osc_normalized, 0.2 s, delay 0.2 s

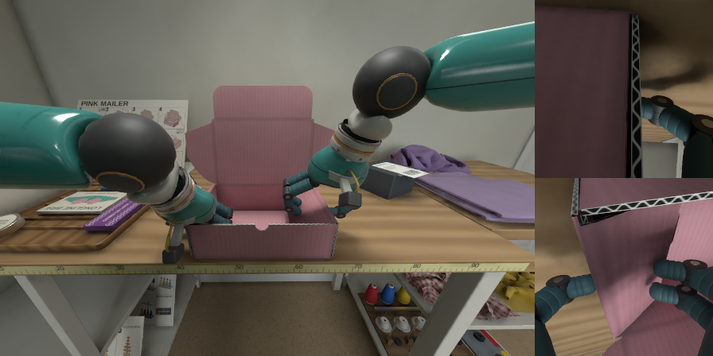R 502 -88 47, 33 20 -92, -1 98 21, 46, tips 0 -32 130, 12 33 131, -12 30 131. L 505 125 12, 59 -1 -80, 0 100 -1, 4, tips 0 10 129, 12 -12 129, -12 -11 131. Base. Head 0 22. Camera 200 0 242, 93 0 -37, 0 -100 0

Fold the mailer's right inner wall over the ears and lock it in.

[-0.003, -0.018, -0.078, -0.163, -0.026, 0.000, 0.42, 0.000, -0.002, -0.006, 0.000, -0.020, -0.008, 0.000, 0.001, -0.006, 0.000, 0.000, 0.000, 0.000, 0.000, 0.000, 1.00, 0.000, 0.000, 0.000, 0.000, 0.000, 0.000, 0.000, 0.000, 0.000, 0.000, 0.000, 0.000, 0.000, 0.000]
